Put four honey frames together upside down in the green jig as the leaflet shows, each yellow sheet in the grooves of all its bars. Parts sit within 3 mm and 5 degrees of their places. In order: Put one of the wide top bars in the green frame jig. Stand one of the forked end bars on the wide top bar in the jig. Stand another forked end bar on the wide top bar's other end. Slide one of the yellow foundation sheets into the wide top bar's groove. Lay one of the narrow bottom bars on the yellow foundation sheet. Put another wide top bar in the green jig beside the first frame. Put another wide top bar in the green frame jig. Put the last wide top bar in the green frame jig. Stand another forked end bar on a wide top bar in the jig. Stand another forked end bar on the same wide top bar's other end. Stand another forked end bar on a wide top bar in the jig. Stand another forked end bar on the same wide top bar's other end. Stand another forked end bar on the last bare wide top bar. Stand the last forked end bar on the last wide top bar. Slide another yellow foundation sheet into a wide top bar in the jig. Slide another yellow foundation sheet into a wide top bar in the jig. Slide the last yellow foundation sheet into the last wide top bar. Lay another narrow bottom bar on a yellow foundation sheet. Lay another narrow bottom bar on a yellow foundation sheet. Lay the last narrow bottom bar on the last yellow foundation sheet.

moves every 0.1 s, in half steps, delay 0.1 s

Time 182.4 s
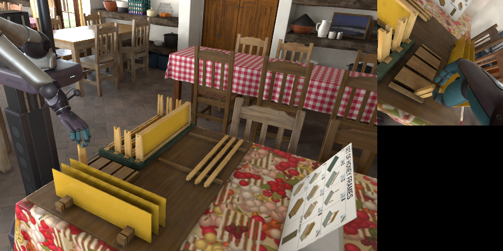C527 R400656503500600500588500452019t515530624i523563625m507565625r490540566l479539559e324535490

R499532502t500503500i500495500
R499518502t500502501m500496501
R499508502t500503500i500495500m500496500
R499504502t500504500i500495500m500495500
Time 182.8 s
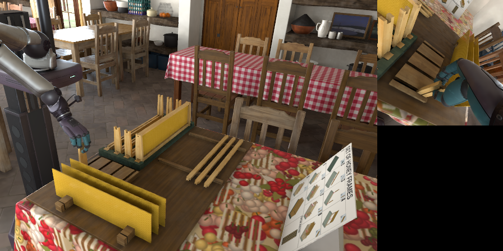C527 R400662503500600500588500452012t515533624i524559625m507561625r490540566l479539559e324542487

Rt500504500i500495500m500495500
R499496502t500499500i500500499m500495500
R499484502t500503499i499497499m500499499e496488507
R499472502t501511497i499495498m499497498r500501499l500500499
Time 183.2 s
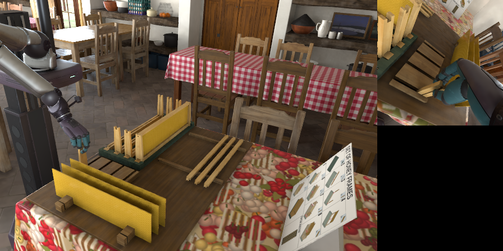C527 R400662503500600500588500452007t515533625i524555626m507556626r490540566l479539559e324543486

R499458502t501518495i498492498m499495497r500500497l500500497
R499450502t502519494i498491497m499493497
R499450502i498490496m500492496r500500497l501500497
R499456502i498489496r500500497
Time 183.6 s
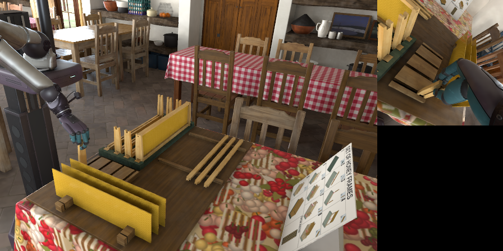C527 R400656503500600500588500452005t515536624i524555626m506556625r490540563l479539557e324534490

R499470502r500500497l501501498
Ri498490496m499492496r500500497l500500498
hold
Rr500501497l500500498
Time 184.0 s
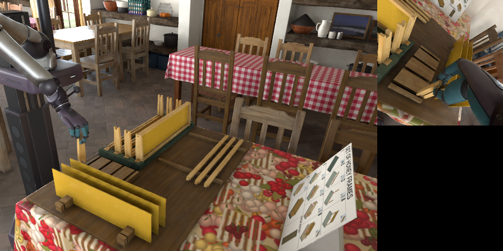C527 R400651503500600500588500452004t515535625i524554626m507556625r491540559l479539554e324530493

R497498501
hold
R501498504500504500500r499501499l500501499
R503496509500510500500
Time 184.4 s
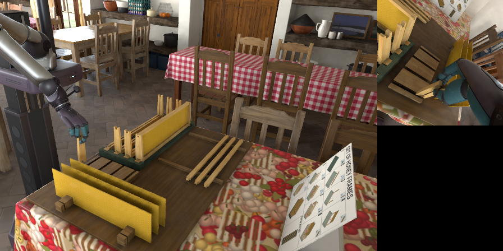C527 R400651503500600500588500452004t515535625i525554626m507556625r491541557l479539552e324529493

R507492517500520500500e519506494
R511486525500532500500r500502499l500501499
R513484532500540500500
R516482535501546498500
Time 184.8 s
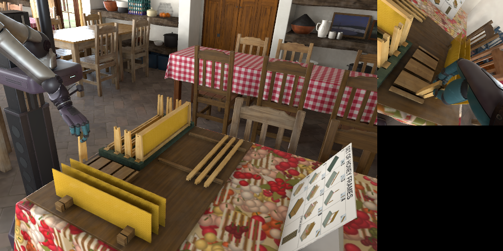C527 R401650505500600500581500442004t515535625i525554626m507556625r490542556l478541551e329530492

R515482537499546497500
R515480537498548499500e566518486
R515480538500548500500
R515482538500548500500
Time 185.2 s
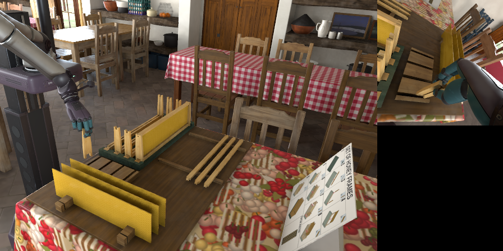C527 R403647510501600500566499425004t515535625i525554626m507556625r490543556l478541551e336532490

R515484538500546500500
R515486538498546499500
R515486538498548499500e585532496
R515490538498548499500
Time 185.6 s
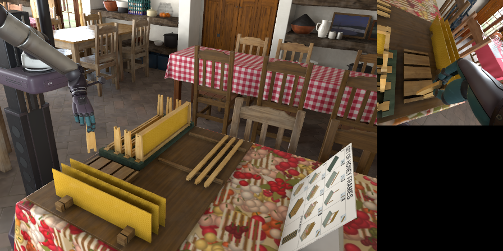C527 R406644516502600500544499410004t515535625i525554626m507556625r490543556l478541551e348535489

R515492538500548500500t503518493l500501500
R514496540500546500500
R514498540500548500500
R514500542498548499500e582544512
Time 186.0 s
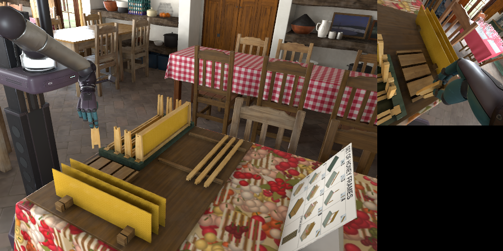C527 R409643522502600499518499402004t515535624i525554626m507556625r490543556l478542551e362541489

R514502542498548499500e578546513
R513502544498546499500e577538521
R514504542500546500500e576516533
R514504542498548499500e572506536
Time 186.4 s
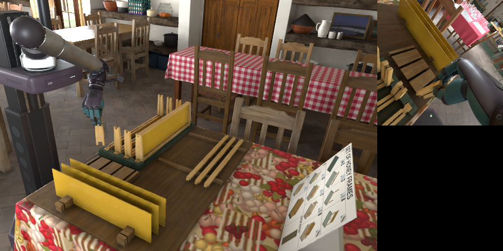C527 R411643529502600498491498400004t515535624i525554626m507556625r490543556l478542551e375548491

R512506540498548499500e567504539
R510508539498548499500e562500541
R509516537500546500500e555502537
R507526532500542500500
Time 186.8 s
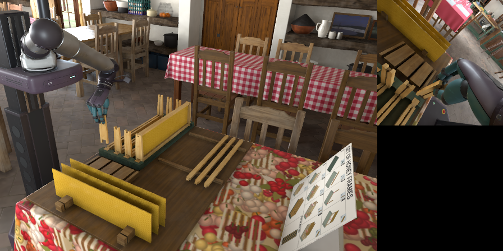C527 R414645535502600497465497406004t515535624i525554626m507556625r490543556l478542551e386548497

R503534524500532500500
R500538513500520500500
R498532506
R497520501
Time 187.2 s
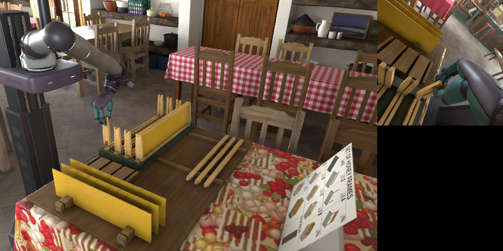C527 R415649540501600496447497415004t515535624i525554626m507556625r490543556l478542551e393552501

hold
hold
hold
R498500499
hold
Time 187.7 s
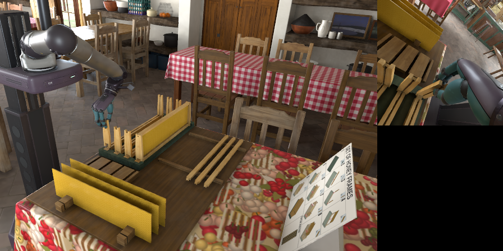C527 R415652540501600496446497416004t515535624i525554626m507556625r490543556l478542551e394554501

Rt504518493
R496500499
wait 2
R496502499
R496506501498498499500
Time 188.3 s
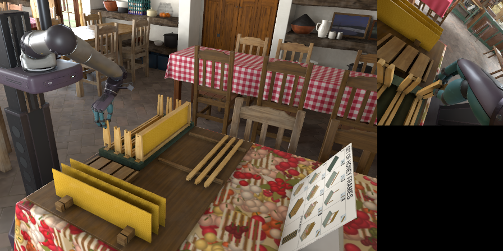C527 R415652540501600496446497416004t516535624i525554626m507556625r490543556l478542551e394554501

R495510503496496499500
R497510503
R500508506
R501506509
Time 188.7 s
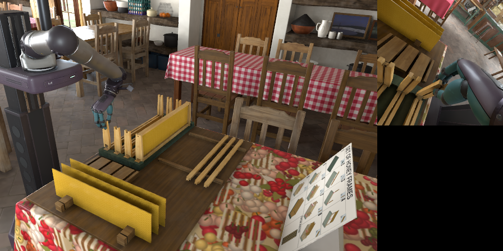C527 R414654540502600495448496415004t516535624i525554626m507556625r490543556l478542551e396555502

R505502512
R505500512
R505500512
R502504507
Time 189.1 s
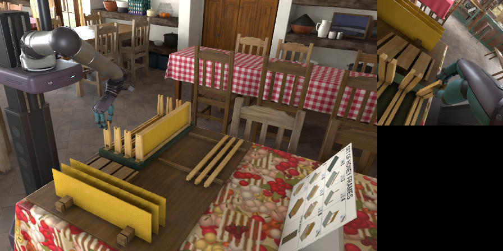C527 R415654542502600494448496415004t516535624i525554626m507556625r490543556l478542551e397555504

R499510504
R496512499
R495514496
R496512494
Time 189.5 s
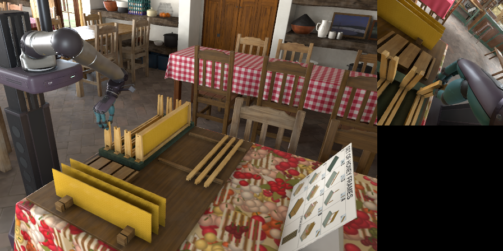C527 R415656542502600495448496415004t516535624i525554626m507555625r490543556l478542551e398557504

R497512495
R497508497
R496506499
hold
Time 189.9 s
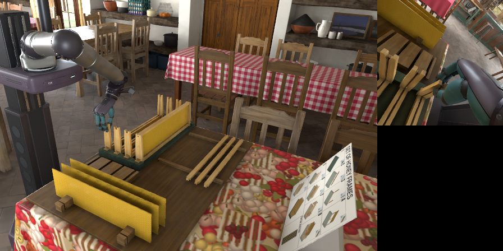C527 R415658541502600495448496415004t516535624i525554626m507555625r490543556l478542551e398558504

R498504499
hold
hold
R498498499
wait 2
R497500501
hold
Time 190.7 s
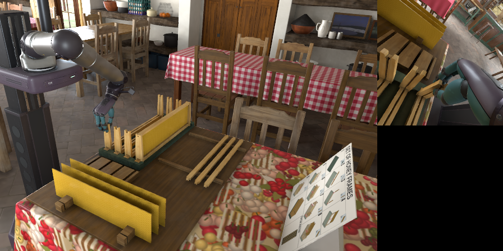C527 R415658541502600495448496415004t516535624i525554626m507555625r490543556l478542551e398557504

hold
R498498499t502513496i498493497m499495498
Rt501504499i499498499m500498499
R498496499t500499500i500501500m500501500
R498492499t500497500i500503500m500503500
R497476501t500495500i500506500m500506500
R498456499t500499500i500505500m500503500r500499502l500499501
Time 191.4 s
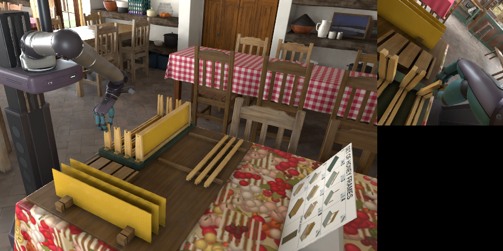C527 R415657541502600495448496415010t515532624i525557626m507558625r490543556l478542551e398557504

R499430496t500496500i500507500m500506500
R501416484t500501500i499503500m500502500r500498506l500499504
R510424451502500501500i499501500r500499504l501497505e441440475
R518444413i499499500r500499507l501498507e424450461
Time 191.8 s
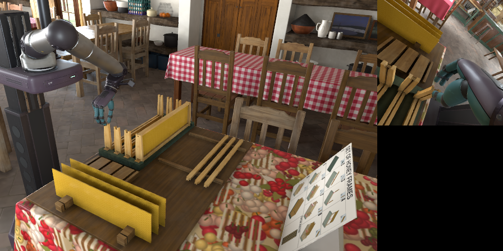C527 R416647540502600495448496415018t515530624i524563626m507563625r490541560l478541554e395550503

R521470383501498503500i500499500r500500502l501500502e418466454
R522488366502498501500r500500502l501500502e417474456
R520500361r500500502l500500502e424484463
R520506359502498501500r500500502l500500502e431490467
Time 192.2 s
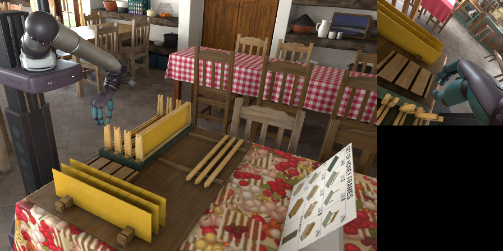C527 R420642519501600496448497414016t515532624i524562626m507563625r490541565l479539559e379542495

R520508361r500499501l500500501e438498470
R520510359500498500500
R522510362501498498500
R522512362501498498500
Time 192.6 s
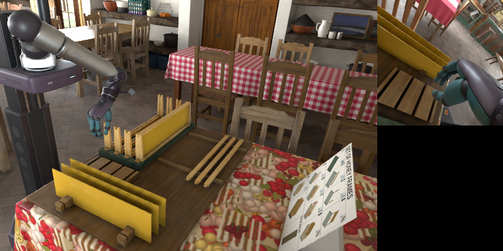C527 R423643497500600497449498414016t515532624i524562626m507563625r490540566l479539560e370542491

R522514362502498501500
R522514362502496501500
R522516362e485534482
R524516363
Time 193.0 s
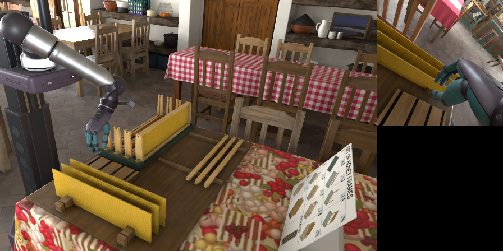C527 R427646477500600499450499413016t515532624i524562626m507563625r490540566l479539560e367544489

R522518362501498498500
R521518364
R522520368501498498500
R520522380500498500500
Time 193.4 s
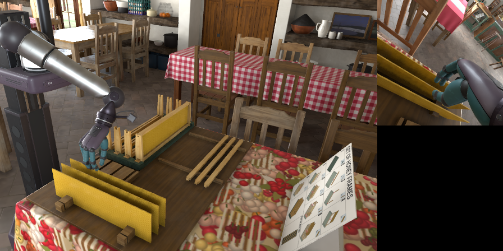C527 R430649454500600500451500413016t515532624i524562626m507563625r490540566l479539560e366550487

R516532413
R510538449
R504532480
R501518496
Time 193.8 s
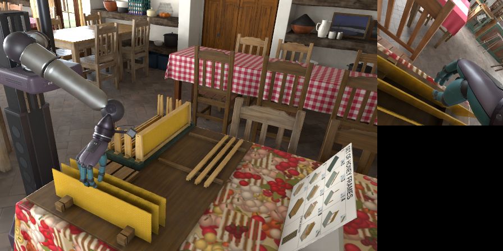C527 R433654440500600500452500412016t515532624i524562626m507563625r490540566l479539560e369558486

hold
hold
hold
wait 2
R501498503
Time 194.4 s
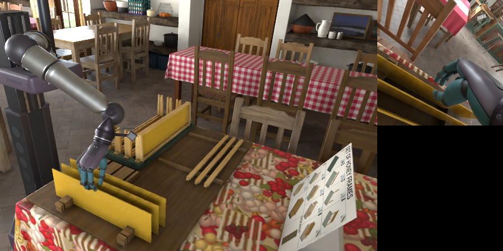C527 R433656440500600500452500412016t515532624i524562626m507563625r490540566l479539560e369560486

R501496504
hold
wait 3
R498508499m500499500
R496518499i500499500m499500500
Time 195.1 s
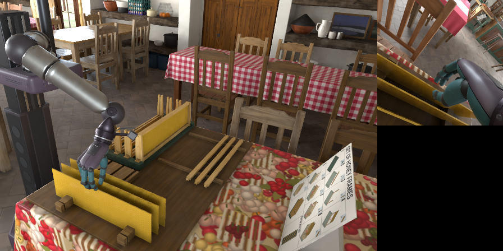C527 R433655440500600500452500412016t515532624i524562626m507563625r490540566l479539560e369560486

R496530499t500505499i500497499m499498499l500500499
R497534501t500502500i500498500m500498500l501500500
R499534502t500503499i500498500
R499530502t500502501i500497501m500497501
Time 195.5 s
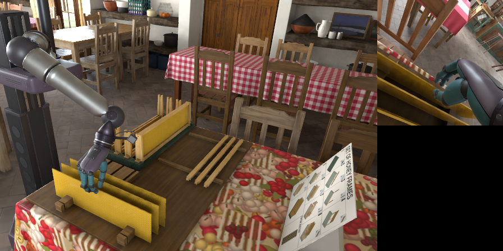C527 R433659440500600500452500412011t515534624i524560625m506561625r490540566l479539559e370562486

R497522501t500503500i500495500m500496500
Rt499503501i500494500m500495500
R499506502t499504500i500493500m500495500
R499502502t500504500m500495500
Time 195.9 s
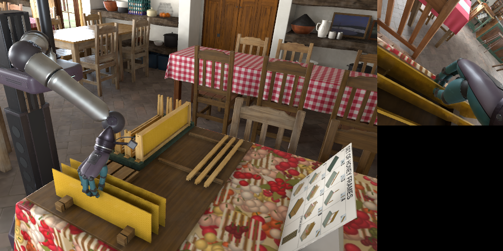C527 R433664440500600500452500412003t515537625i524555626m506556625r490540566l479539560e371565486

Ri499497499m500497500
R499496502t501506498i499496498m500499499
R499482502t501511496i498494498m500498498r500500498l500500498
R499462502t502515494i499494497m500496497r500500497l500500497
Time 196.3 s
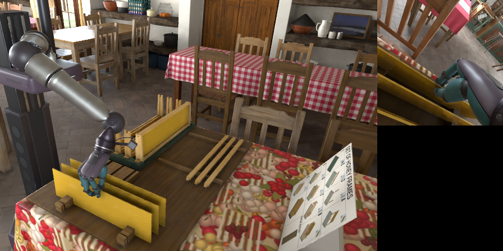C527 R433664440500600500452500412000t515537625i524551626m506553625r490540566l479539559e371565486

R497438501i499495498r500500497e482466498
R497420501r500500497l501500497
R497404501i498495497r500500497
R499392502m499498499r500500497l501501498
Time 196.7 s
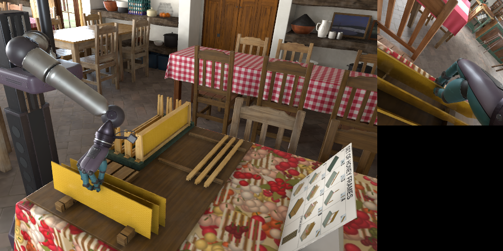C527 R433655440500600500452500412000t515538624i524551626m507552624r490540562l479539556e368558486

R499384502i499496498m499497499r500500497l500500498
R499382502
R497382501i499497498m500495498r500501498l500500498
R499388504
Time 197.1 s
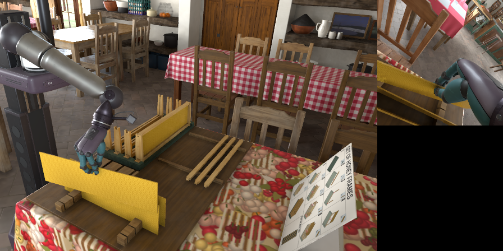C527 R433639440500600500452500412000t514538624i524550625m506554625r491539559l479539553e366550487

R499402504
R499424504r499501499l500501499
R497452501
hold
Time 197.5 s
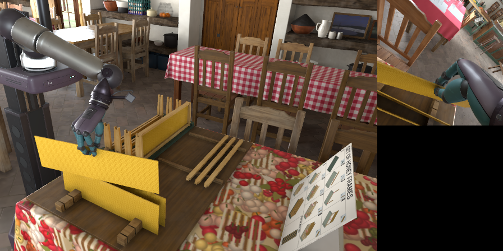C527 R433622440500600500452500412000t514538624i523550625m507554625r490541557l479540552e363540490

R497490501m499495497r500501499l500501499
hold
hold
R501488521500494500500t504514496r500502499l500501500e492496499
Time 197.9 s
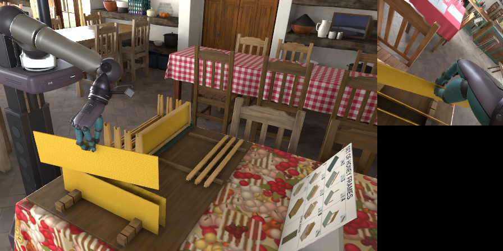C527 R433620440500600500452500412000t514538624i523550625m506553624r490542556l478541551e363539490

R506480546500486500500
R514474580500476500500
R520474605500468500500
R529482625499462502500
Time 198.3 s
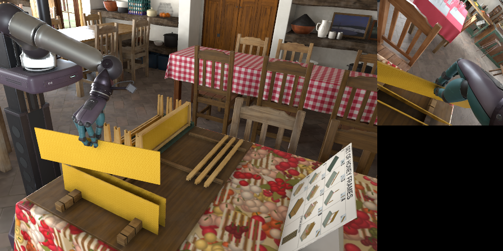C527 R434617447500600500459500409000t514538625i523550625m506553624r490543556l478542551e360535491

R532488634499462502500
R537494638499460502500
R537498638502460501500e517480518
R537500638502460501500e522486516
